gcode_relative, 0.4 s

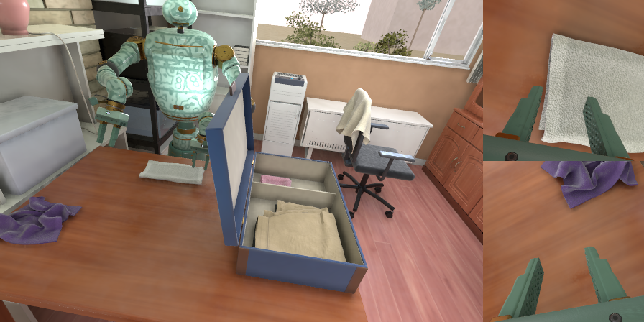R 703 -114 224, 51 -14 -85, -28 -96 -1, 47. L 543 211 57, 23 -11 -97, 1 -99 11, 46. Base. Camera 1521 429 709, -85 -2 -52, -8 99 9

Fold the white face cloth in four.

T2 G91 G1 X0.0 Y0.9 Z-28.7 A-0.5 B0.1 C0.7 S48.8
